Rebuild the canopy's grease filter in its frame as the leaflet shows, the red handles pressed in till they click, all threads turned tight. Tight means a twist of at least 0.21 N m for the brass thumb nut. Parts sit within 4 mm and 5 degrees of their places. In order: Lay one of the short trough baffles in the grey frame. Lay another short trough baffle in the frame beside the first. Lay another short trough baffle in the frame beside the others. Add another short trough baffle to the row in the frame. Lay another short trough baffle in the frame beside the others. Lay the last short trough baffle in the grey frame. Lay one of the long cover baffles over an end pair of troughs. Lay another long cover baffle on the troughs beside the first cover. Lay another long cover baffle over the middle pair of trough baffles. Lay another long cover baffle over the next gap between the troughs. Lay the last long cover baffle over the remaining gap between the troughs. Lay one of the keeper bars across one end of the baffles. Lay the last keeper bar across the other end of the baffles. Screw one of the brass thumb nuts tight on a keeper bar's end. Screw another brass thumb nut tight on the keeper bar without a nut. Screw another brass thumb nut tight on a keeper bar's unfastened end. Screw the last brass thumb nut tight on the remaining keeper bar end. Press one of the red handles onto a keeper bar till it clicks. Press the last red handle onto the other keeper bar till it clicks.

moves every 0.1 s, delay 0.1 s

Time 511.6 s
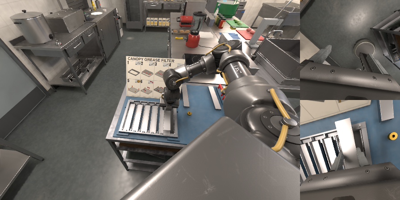C548 R528659374503596529599500489039e577561365 L349598241500600500582500557110e362508184 E465548

R471507496e467507505
R485510498e482507502
R496508500e494505500
Re499502500
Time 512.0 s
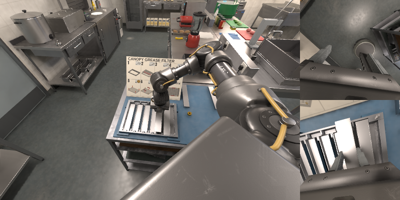C548 R515661373504595530599499489039e562564368 L349599241500600500582500557110e362508184 E465548

hold
hold
hold
R499505500
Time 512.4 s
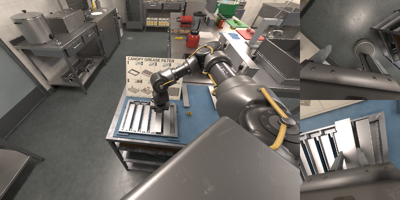C548 R515662373504595530599500489039e561564368 L349598241500600500582500557110e362508184 E465548

R500510500
R500511499
R499507498
R499505498499500501500
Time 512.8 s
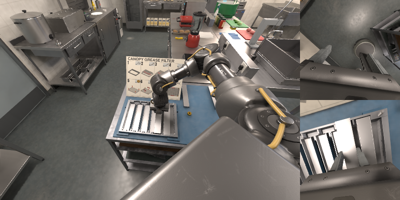C548 R514665373504595529599500489039e561566368 L349598241500600500582500557110e362508184 E465548

R500505499497500501500
R500506500497500501500
R501507500498500500500
R501506500
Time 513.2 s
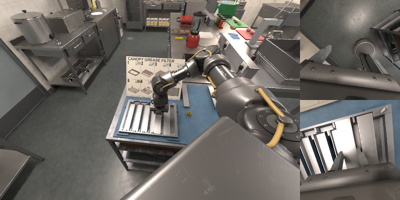C548 R514668372503596527599500489039e562568368 L349598241500600500582500557110e362508184 E465548

hold
hold
hold
R500500500500500500510
R500500500500500500507
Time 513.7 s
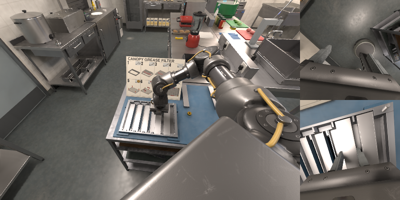C548 R514669372503597526599500489039e562568368 L349598241500600500582500557110e362508184 E465548

hold
hold
R500493500
R500481500
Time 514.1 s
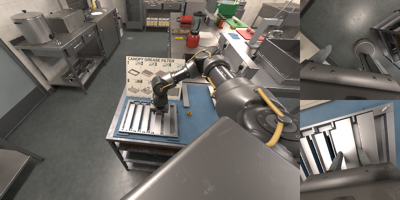C548 R514669372503597526599500489046e562568368 L349598241500600500582500557110e362508184 E465548

R503474501
R508474504
R519480510502500500500
R533487519505500499500e534488495
